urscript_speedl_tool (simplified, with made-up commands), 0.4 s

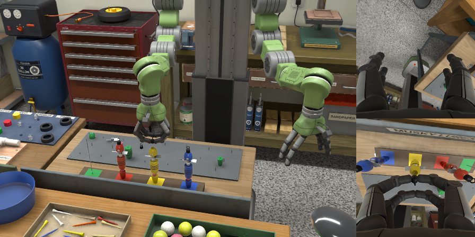R -101 686 1048, 0 100 1, -99 0 12, 7, tips 18 -13 130, 18 10 130, -18 4 130, -18 -7 130. L 393 709 985, 1 100 0, -95 1 -31, 126, tips 18 74 147, 18 -74 147, -18 -74 147, -18 74 147. Base. Camera 871, -1 50 87, 100 2 0

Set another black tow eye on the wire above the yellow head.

right: speedl(in_tool([0.001, 0.001, 0.010, 0.01, 0.00, -0.01]), a=5)
right: rq_move(255)
right: set_thumb([0.000, 0.000, 0.000])
right: set_index([0.000, 0.000, 0.000])
right: set_middle([0.000, 0.000, 0.000])
right: set_ring([0.000, 0.000, 0.000])
left: speedl(in_tool([0.000, 0.000, 0.000, 0.00, 0.00, 0.00]), a=5)
left: rq_move(0)
left: set_thumb([0.000, 0.000, 0.000])
left: set_index([0.000, 0.000, 0.000])
left: set_middle([0.000, 0.000, 0.000])
left: set_ring([0.000, 0.000, 0.000])
set_base([0.000, 0.000, 0.000])
